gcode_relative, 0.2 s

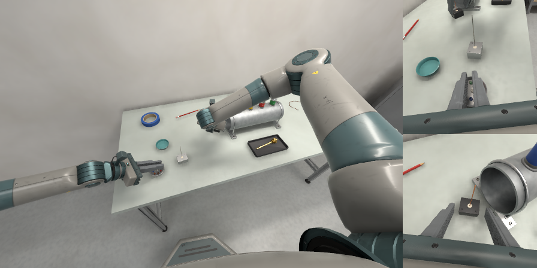R 689 -182 867, 55 -33 -77, -50 -86 1, 71. L 498 127 854, 38 -69 -62, -88 -48 0, 11. Camera 134 -11 1442, 66 -10 -74, -15 -99 0

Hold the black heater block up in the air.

T1 G91 G1 X7.1 Y-4.9 Z-10.3 A-0.1 B-0.4 C-0.2 S65.8
T2 G91 G1 X-0.3 Y0.2 Z-4.4
